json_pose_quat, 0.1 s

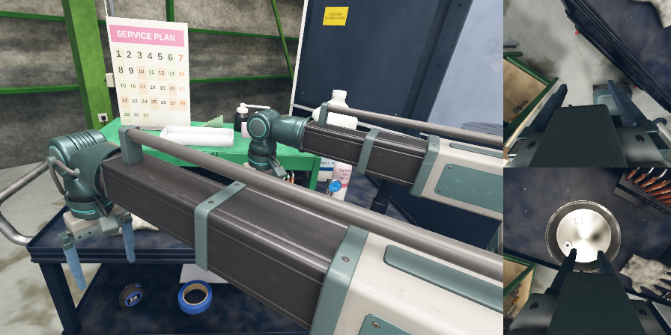R 617 -85 931, 0 0 -100, -46 -89 0, 40. L 693 269 930, 0 0 -100, 0 -100 0, 80. Camera 263 386 1346, 57 -70 -44, -75 -66 7
{"right": {"position": [0.617, -0.085, 0.931], "rotation": [0.001, 0.971, -0.237, -0.001], "gripper": 0.040}, "left": {"position": [0.693, 0.269, 0.930], "rotation": [0.000, -1.000, 0.000, 0.001], "gripper": 0.080}}

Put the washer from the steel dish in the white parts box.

{"right": {"position": [0.616, -0.080, 0.930], "rotation": [0.001, 0.986, -0.165, -0.002]}, "left": {"position": [0.692, 0.269, 0.930]}}
